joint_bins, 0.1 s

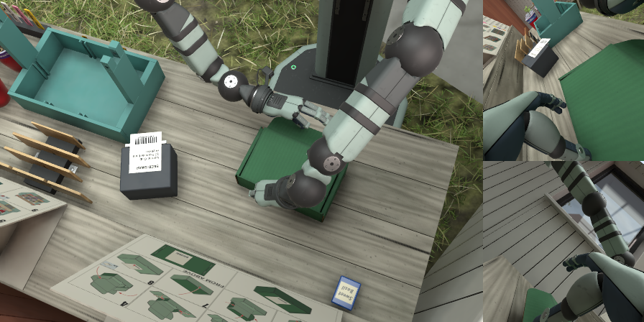R joints 88 26 28 100 -57 -12 -101, 414 34 110, 11 76 -64, 9 63 77, 81, tips 13 -10 103, 20 89 104, 5 90 106, -9 34 55. L joints 96 -3 33 43 9 -51 -76, 588 9 74, -17 15 -97, -19 96 19, 70, tips 13 2 105, 20 -81 105, 6 -80 105, -8 -33 55. Torso joints 718. Base. Camera 880 149 1111, -30 -22 -93, -36 93 -10

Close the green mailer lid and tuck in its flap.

124 127 129 123 127 127 129 255 128 128 128 128 128 128 128 128 128 128 128 128 128 129 128 129 127 129 128 220 128 128 128 128 128 128 128 128 128 128 128 128 128 128 128 128
